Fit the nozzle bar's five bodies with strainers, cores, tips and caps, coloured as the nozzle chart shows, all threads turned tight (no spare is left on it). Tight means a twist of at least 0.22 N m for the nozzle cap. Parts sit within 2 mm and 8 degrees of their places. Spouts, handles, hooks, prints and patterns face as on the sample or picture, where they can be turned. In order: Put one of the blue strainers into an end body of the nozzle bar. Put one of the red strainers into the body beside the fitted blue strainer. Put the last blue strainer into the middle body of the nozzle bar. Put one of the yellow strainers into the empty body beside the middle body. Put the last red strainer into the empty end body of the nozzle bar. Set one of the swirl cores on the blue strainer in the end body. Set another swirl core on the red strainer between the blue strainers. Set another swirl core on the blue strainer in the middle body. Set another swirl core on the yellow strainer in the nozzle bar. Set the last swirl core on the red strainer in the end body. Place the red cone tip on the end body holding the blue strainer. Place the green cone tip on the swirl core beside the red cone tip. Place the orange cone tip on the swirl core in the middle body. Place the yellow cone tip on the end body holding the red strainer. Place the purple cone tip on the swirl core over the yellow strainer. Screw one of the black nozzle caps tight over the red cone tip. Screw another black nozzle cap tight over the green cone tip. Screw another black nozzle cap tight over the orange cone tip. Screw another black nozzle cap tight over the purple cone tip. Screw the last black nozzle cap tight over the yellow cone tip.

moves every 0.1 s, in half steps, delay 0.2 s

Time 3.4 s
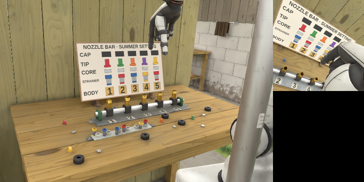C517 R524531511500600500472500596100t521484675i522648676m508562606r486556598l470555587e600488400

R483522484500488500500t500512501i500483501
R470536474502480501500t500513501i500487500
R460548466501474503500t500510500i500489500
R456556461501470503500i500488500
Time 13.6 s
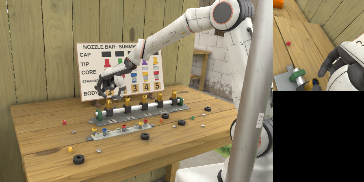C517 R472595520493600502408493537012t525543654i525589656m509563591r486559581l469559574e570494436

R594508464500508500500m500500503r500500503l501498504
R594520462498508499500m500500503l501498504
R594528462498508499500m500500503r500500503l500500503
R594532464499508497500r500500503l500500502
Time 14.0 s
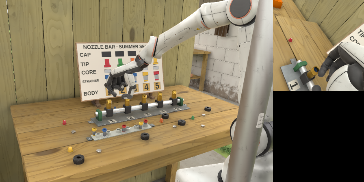C517 R487592515493600503410492542012t525543655i525591657m509562602r486557588l470556581e580490426

R591532465499508497500
R583530468499506497500r499500503
R567524474499506497500
R549518482
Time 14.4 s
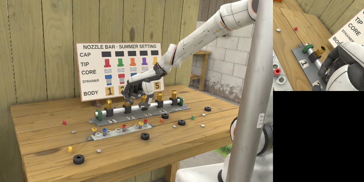C517 R509599506493600504413492548012t525543655i525591657m509561605r486557592l470555584e591487412

R525508491
hold
hold
hold
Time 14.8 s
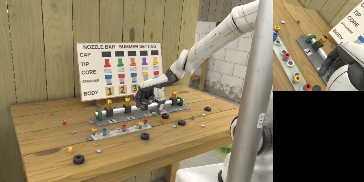C517 R517602503493600504414492550012t525543655i525591657m509561605r486557594l469555584e593487408

hold
hold
R502500501
hold
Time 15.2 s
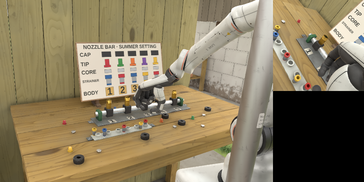C517 R517602503494600503414493550012t525543655i525591657m509561605r486557594l469555584e593487409

R500500500
hold
hold
hold
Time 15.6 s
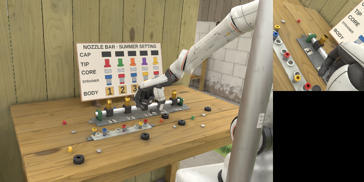C517 R517602503494600503414493550012t525543655i525591657m509561605r486557594l469555584e592487409

R498512499
R496526498
R496538498500502500500
R498542499
R499540497500500500500
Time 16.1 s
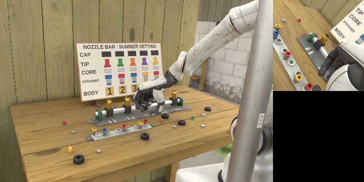C517 R517606503494600503414493550012t525543655i525591657m509561605r486557594l469555584e591487412

R500532500t500502500i500497500
R502524501t500505500i501495500
R503516499
R501508498i501495500
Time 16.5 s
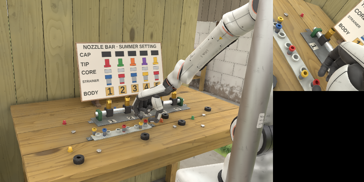C517 R516614503495600503414494551011t525544655i525590657m509561605r486557594l469555584e588488417

Rt500502500i500495500
Rt500502500i500495500
Rt500498500i500499500
R503498499t500500499i500498498m500500499r500500499l501500499
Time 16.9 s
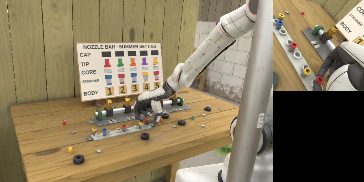C517 R516616503494600503414494551004t525548655i526585657m509561605r486557594l469555584e588488418

Rt500503498i500496497m500500496r500500496l501501496
Rt501505497i501495497m500500495
Rm500500495r500500496l501501496
R500494500t501506498i501495499m500500495r500500496l501501496
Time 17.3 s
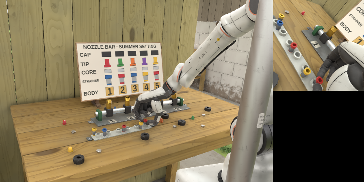C517 R516616502494600503414494551003t525547654i526583656m509561603r486557591l470556582e588488418

R500476500m500500496r500501496
R498454504t500505499m500500496r500501496l500501497
R488434519t500505499i501494498m500500496r500501496l500501497
R476420535
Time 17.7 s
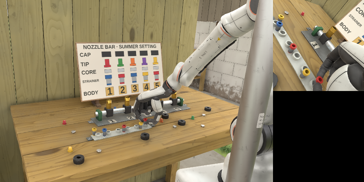C517 R516614503494600503414493551002t525549654i526582656m509562597r486557587l470557578e589488416

R468416549m500500496r500501496l500501497
R463416556
R460418557500502500500m500501497r500501497l500501498
R460422559
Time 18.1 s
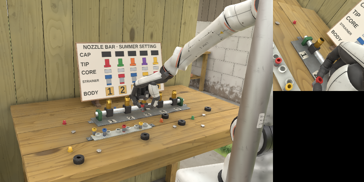C517 R510596511494600503414493551002t525549654i526582657m509562592r486558582l469558574e589488416

R455448564m500502498r499502499
R451480568
R460504559
R471510542r500502499
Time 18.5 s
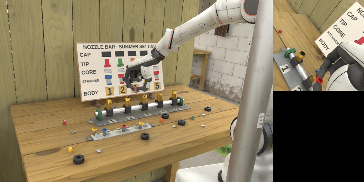C517 R500582525495600503414494551003t525548654i526582657m509563589r486559580l469559573e582490427

R487506521
hold
R503498497
R503498497501502503500
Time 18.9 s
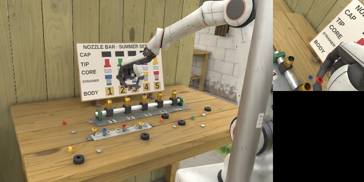C517 R495584533495600502414494551003t525548654i526582657m509564589r486561580l469559573e579491433

hold
hold
hold
hold
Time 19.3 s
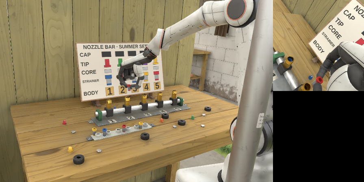C517 R495584533494600503415493552003t525548654i526582657m509564589r486561580l469559573e579491432

R498510499
R496520500
R496530500
R496532500
R498532499
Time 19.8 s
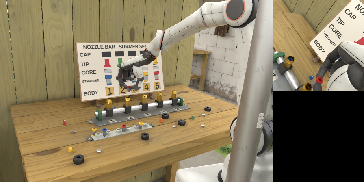C517 R494587533494600503415493552003t525548654i526582657m509564589r486561580l469559573e578492434

R501526498
R503518499
R503514499t500504499i500496498
R503508499t500501499i500499499
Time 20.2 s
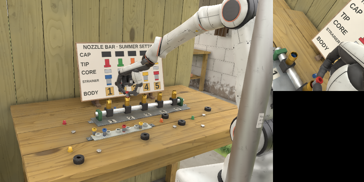C517 R493593533494600503415493552003t525548654i526582657m509564589r486561580l469559573e577493436

Rt500499500i500501500
Rt500499500i500501500
Rt500498500i500502500
Rt500497500i500502500
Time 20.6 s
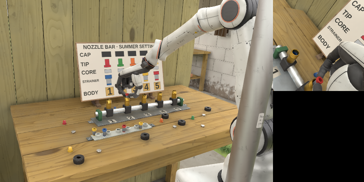C517 R493596533494600503415493552004t524548654i526583657m509564589r486561580l469559573e577493436

Rt500495500i500504500
Rt500497500i499504500m500499503r500499502l500499502
hold
R503500499t500501500m500499504r500499502
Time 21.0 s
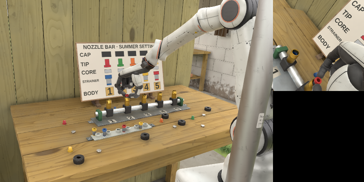C517 R493596533494600503415493552009t524545654i526585657m509564589r486561580l469559573e577493436

Rm500499508r500500505l500499502
R502498496t500502500m500499508
R501498492r500500504l501500502
R500498489t500501501r500499503l501500502
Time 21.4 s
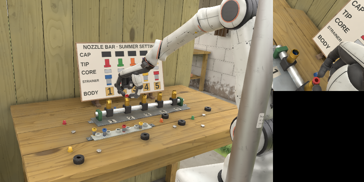C517 R493596533494600503415493552010t524544654i525588657m509562596r486560584l468558575e577493436

R501498492l501500502
Rl500500502
Rt500499500r500499501l500500502
Rt500502500i500496499m500500506r500498506l501498507
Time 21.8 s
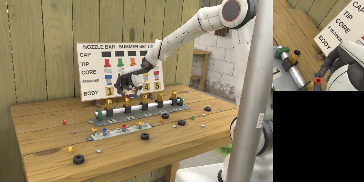C517 R493596532494600503415493552008t524546654i525589657m509562600r486559588l469557578e577493435

Rt500504500i501494499
hold
Rt500503500i500495500
Rt500499499i500499499m500501500
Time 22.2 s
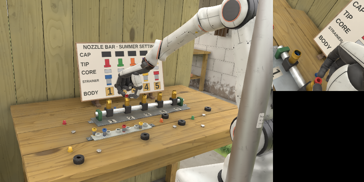C517 R493596532494600503415493552004t524548654i525585657m509561605r486557593l470555584e577493435

Rt501502499i501497498m500500497r500500497l501501497
Rt501504498i501495497m500499495r500500496l501501496
Rm500500495r500500496
Rt501506498i501495498m500500495r500500496l501501496
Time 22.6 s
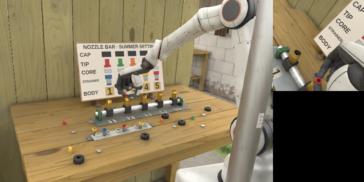C517 R493596532494600503415493552004t524548654i526584656m509562604r486557592l470556583e577493435

Rm500500495r500500496
Rm500500496r500500496l501501497
Rm500500496r500501496l500500497
Rm500500496r500501496l500500497
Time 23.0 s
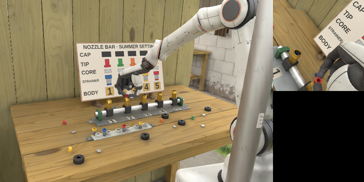C517 R493596532494600503415493552002t525549654i526583656m509561597r486557587l470557579e577493435

Rm500500496r500501496l500501497
Rm500501496r499501496l500501497
hold
R503494499m500502498r499502498l500501498
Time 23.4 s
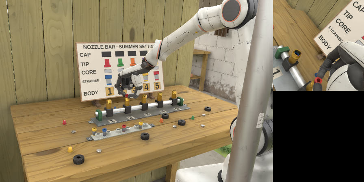C517 R493596532494600503415493552002t525549654i526583656m509562592r486558582l470558574e577493435

R503492499
R504494502489500506500
R505496504475500513500m500501499r500502499
R508500508471500518500
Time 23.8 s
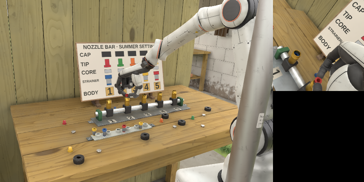C517 R493595532492600500415493552003t525549654i526583656m509564590r486560580l469559573e577493436

R507498505472500519500t500504499i500496499r500501499
R506498502482500512500t500501500i500499500m500499500r500499500
Rt500499500i500501500m500499501
Rt500499500
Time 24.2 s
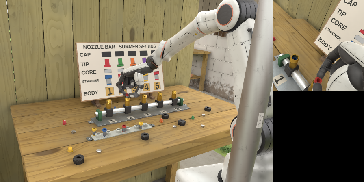C517 R493595532481597482416494553004t524549654i526583656m509564589r486561579l469559572e576495443

Rt500498499i500502499
Rt500497500i500502500
Ri500503500
Rt500499500m500499504r500499502l500499502
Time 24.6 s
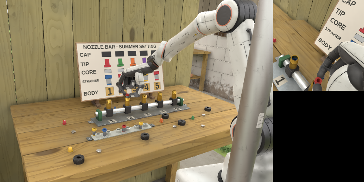C517 R493595532481596481416494553007t524546654i526585656m509563590r486560580l469559572e576496444

Ri499502500m500499508r500496505l501496504
Rm500498510r500498508l501497507
Rm500500509l501499504
Rm499500507r500500504l501500503
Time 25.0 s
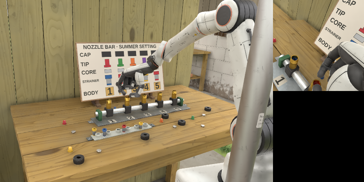C517 R493595532481596481416494553009t524545654i525588656m509562597r486557585l469556577e576496444

Rm499500503r500500503l500500502
Rm500500503r500500503l500500502
Rm500500502r500500503l500500502
Rr500500503l501500502
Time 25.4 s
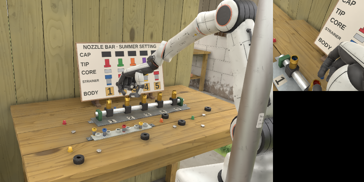C517 R493595532481596481416494553009t524545654i525589656m509562603r486557589l469556580e576496444

Rr500500503l501500502
Rl501500503
R502496496
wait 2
R503498499
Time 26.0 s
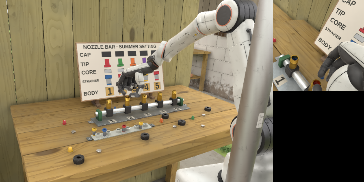C517 R493595532481596481416494553009t524545654i525589656m509561605r486557594l470556584e576496444

hold
R501488494t500498500i499502500
R499470487500502500500
R492466464503504497500i500501500
R479480432507508494500
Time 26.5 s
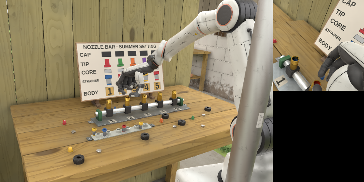C517 R493592531481596481416494554011t524544654i525590656m509562605r486557594l470556584e577495442

R470496407509512493500
R468504397510514491500
R470508402510514491500
R473514410509512493500
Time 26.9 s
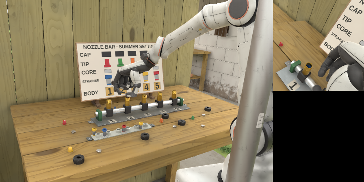C517 R488590516484598487420494560012t524543654i525590656m509562605r486557594l470556584e580491431

R476516418507510494500
R480516430505508493500
R481516442504508495500
R483516447504508495500
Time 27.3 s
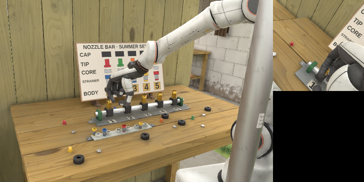C517 R482594498488599496425494566012t524543654i525590656m509562605r486557594l470556584e585488418

R485516448504508495500
R485514448504508495500
R484514450504508495500
R484514450505508498500
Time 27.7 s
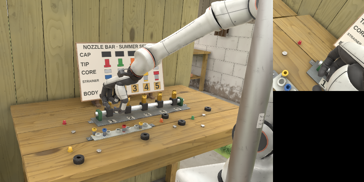C517 R478597486492600500429494570012t524543654i525590656m509562605r486557594l470556584e586488414

R484514452505506498500
R487512460503506497500
R493508475
hold
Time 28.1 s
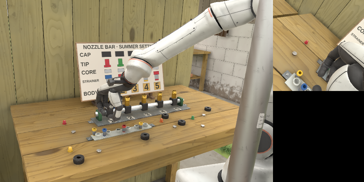C517 R475601475494600505432493573012t524543654i525590656m509562605r486557594l470556584e586488413

hold
hold
hold
hold
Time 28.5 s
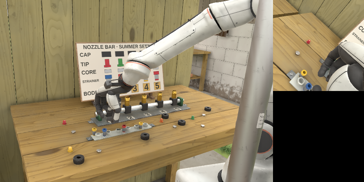C517 R474601473495600505433493574012t524543654i525590656m509562605r486557594l470556584e585488413

R504498502
R503498503
hold
hold
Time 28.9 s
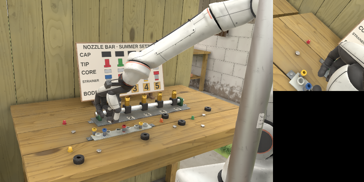C517 R474601474495600505433493574012t524543654i525590656m509562605r486557594l470556584e585488413

hold
R500512500
R497528501
R497538503
R497540501
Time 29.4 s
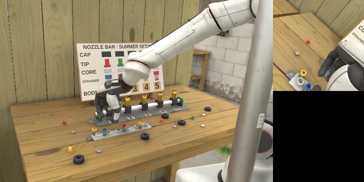C517 R474603474495600504433493574012t524543654i525590656m509562605r486557594l470556584e583488414

R500538500
R502534501t500503500i500497500
R502526501t500506500i500495500
R502516501
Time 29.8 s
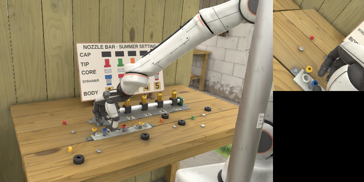C517 R473611474495600504433494574012t524543654i525590656m509562605r486557594l470556584e579489416

R503506499t500503501i500495500
Rt500501501i500495500
Rt500497500i500499499
Rt500500498i500498498m500500499r500500499l500500499
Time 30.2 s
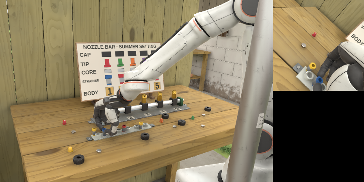C517 R473616474495600504433494574004t524549654i525586657m509561605r486557594l470556584e576489417

Rt501503498i501497498m500500496r500500496l500500496
Rt501504498i501495498m500500495l501500496
Rm500500495r500500496l501501496
Rt500505499i500495499m500500495r500500496l501501496
